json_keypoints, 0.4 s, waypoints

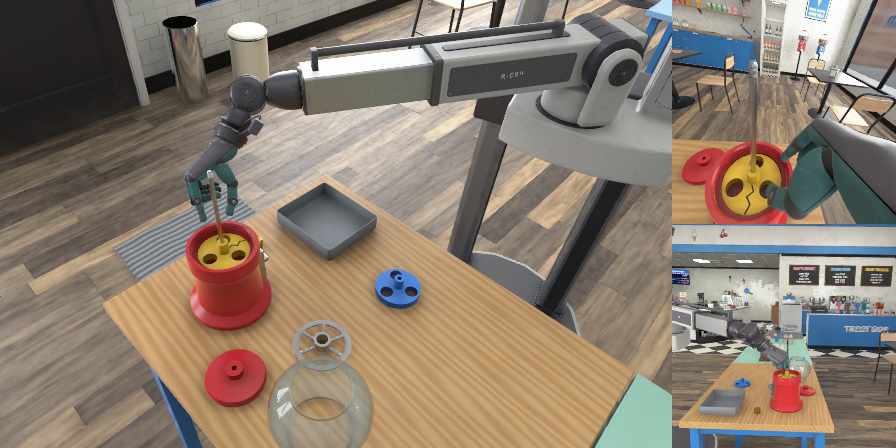R 652 -527 208, 29 38 -88, 79 -61 0, 17, tips 15 22 122, 15 72 123, 6 36 87, -8 32 78, -18 32 70. Base. Camera 1153 -5 835, -65 -34 -68, -49 87 3
{"arm": {"points": [617.2, -571.9, 314.1, 637.0, -515.3, 208.5, 666.4, -537.8, 208.5], "thumb": [15.1, 22.4, 122.0], "index": [15.5, 72.4, 123.2], "middle": [6.1, 36.5, 86.5], "ring": [-8.4, 31.6, 78.2], "little": [-18.1, 32.1, 70.4]}, "base": [0.0, 0.0, 0.000]}

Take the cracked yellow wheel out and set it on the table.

{"arm": {"points": [630.3, -555.6, 312.8, 650.8, -499.4, 207.1, 680.0, -522.1, 207.2], "thumb": [15.2, 22.2, 122.0], "index": [15.4, 72.2, 123.2], "middle": [5.8, 36.4, 86.6], "ring": [-8.4, 31.4, 78.2], "little": [-17.8, 32.0, 71.0]}}
